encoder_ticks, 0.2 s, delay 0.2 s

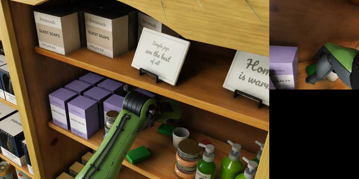R joints 83 9 46 -76 36, 809 -258 55, 39 27 -88, 79 -60 17, 49, tips 15 3 125, 15 90 126, 6 44 75, -10 40 66. Torso joints 862. Camera 97 -580 617, 74 45 -50, 52 -85 0
2992,2154,2568,1186,2453,49,15,3,125,15,90,126,6,44,75,-10,40,66,862

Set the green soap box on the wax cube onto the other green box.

3060,2158,2402,1240,2424,50,15,3,125,15,91,126,6,44,75,-10,41,67,862
